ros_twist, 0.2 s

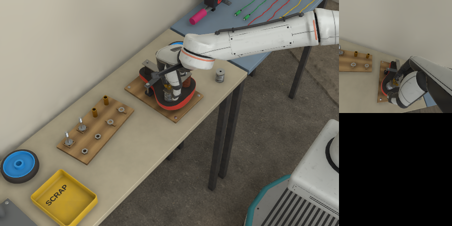R 607 239 129, -1 1 -100, 87 -49 -1, 28, tips 21 32 177, 21 101 178, 9 61 106, -14 57 94, -30 55 85. Base. Camera 54 965 1146, 38 -50 -78, -79 -61 0

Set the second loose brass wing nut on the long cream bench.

twist: {linear: {x: 0.040, y: -0.003, z: -0.003}, angular: {x: -0.02, y: 0.04, z: -0.68}}
gripper: {position: 0.029}
thumb: {thumb_x: 0.000, thumb_y: 0.000, thumb_z: 0.000}
index: {index_x: 0.002, index_y: 0.005, index_z: 0.001}
middle: {middle_x: 0.000, middle_y: 0.000, middle_z: 0.000}
ring: {ring_x: 0.000, ring_y: 0.000, ring_z: 0.000}
little: {little_x: 0.000, little_y: 0.000, little_z: 0.000}
cmd_vel: {linear: {x: 0.000, y: 0.000}, angular: {z: 0.00}}
